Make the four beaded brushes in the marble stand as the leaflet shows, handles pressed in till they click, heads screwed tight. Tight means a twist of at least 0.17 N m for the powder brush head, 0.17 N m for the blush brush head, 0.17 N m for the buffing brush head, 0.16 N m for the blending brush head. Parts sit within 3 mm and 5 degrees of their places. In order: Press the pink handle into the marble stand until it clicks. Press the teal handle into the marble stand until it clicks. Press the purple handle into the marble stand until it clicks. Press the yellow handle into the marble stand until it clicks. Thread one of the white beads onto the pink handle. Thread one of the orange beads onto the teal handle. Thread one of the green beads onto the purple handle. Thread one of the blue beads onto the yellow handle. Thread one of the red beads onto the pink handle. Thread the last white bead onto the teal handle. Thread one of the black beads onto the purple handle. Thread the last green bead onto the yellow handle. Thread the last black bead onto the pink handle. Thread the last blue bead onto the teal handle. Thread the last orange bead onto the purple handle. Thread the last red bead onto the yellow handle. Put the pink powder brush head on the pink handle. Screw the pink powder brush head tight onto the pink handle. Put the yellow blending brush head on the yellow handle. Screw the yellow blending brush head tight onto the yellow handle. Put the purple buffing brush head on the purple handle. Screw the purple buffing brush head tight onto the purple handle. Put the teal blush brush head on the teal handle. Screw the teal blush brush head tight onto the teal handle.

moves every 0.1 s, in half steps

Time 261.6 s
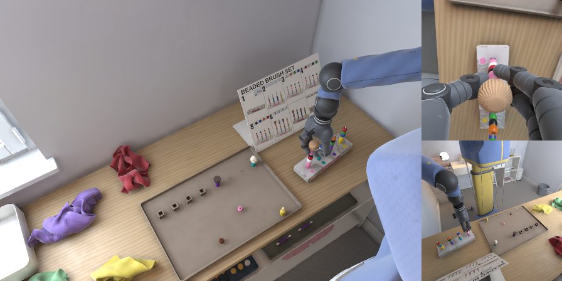C552 R586776450501600500451500587005t500485676i515511677m485514677e681645427

R497494501500594500500
R500494500500574500500t500512495i500493497m500492497
R500494500502536501500t500501500i500499500m500499500
Rt500499500i500501500m500501500
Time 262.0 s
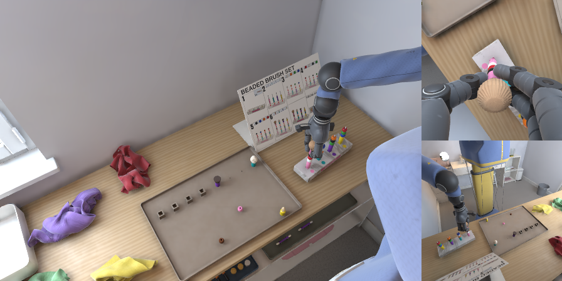C552 R585776450501600500500500600007t500484676i515511677m485514677e681646427

R503496499t500498500i500503500m500503500
R503496499500500500500t500497499i500504499m500504499
Rt500497499i500505500m500504500
Ri500504500m500502500
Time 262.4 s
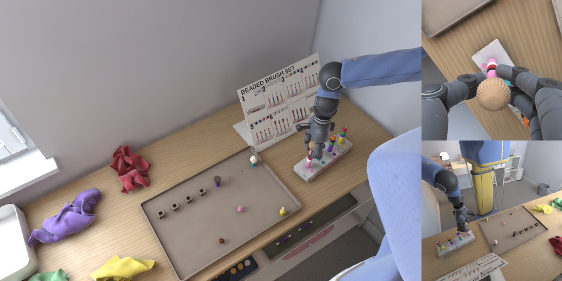C552 R585776450500600500500500600014t500480676i515515676m485518677e681646427

hold
Ri500503501m500501501
Rt500499501i500503501m500502501
R499498497500494500500i500503501
R499498497500464500500e496494503
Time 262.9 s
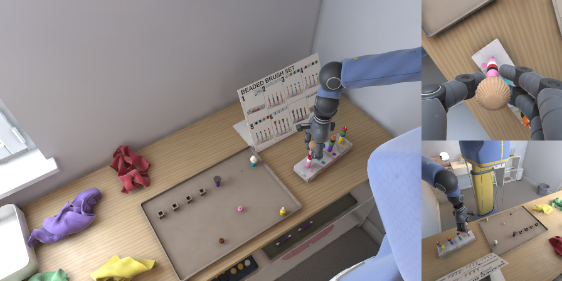C552 R586776450500600500499500600019t500478677i515520677m485520678e681646427

R502496496500430500500t500499500m500501500
R501494498500412500500
R502496496501408498500
R501498498501408498500i500501500
